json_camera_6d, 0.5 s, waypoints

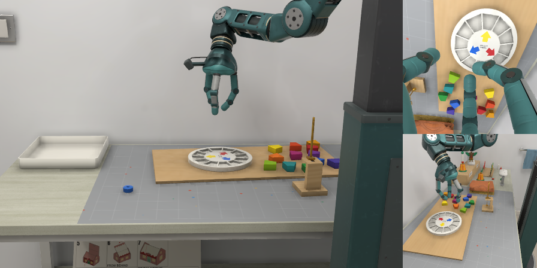R 51 -81 1394, -1 96 27, 25 -26 93, 37, tips 0 -54 152, 11 7 153, -11 7 153. Base. Camera 497, 1 -96 -28
{"arm": {"position": [0.051, -0.081, 1.394], "rotation": [-0.968, -0.080, 0.238, 0.251, -0.262, 0.932], "gripper": 0.037, "thumb": [0.000, -0.054, 0.152], "index": [0.011, 0.007, 0.153], "middle": [-0.011, 0.007, 0.153]}, "base": [0.000, 0.000, 0.000]}

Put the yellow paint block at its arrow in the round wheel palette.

{"arm": {"position": [0.198, -0.063, 1.507], "rotation": [-0.673, -0.210, 0.709, 0.740, -0.180, 0.648], "gripper": 0.036, "thumb": [0.000, -0.054, 0.152], "index": [0.011, 0.007, 0.153], "middle": [-0.011, 0.007, 0.153]}, "base": [0.000, 0.000, 0.000]}
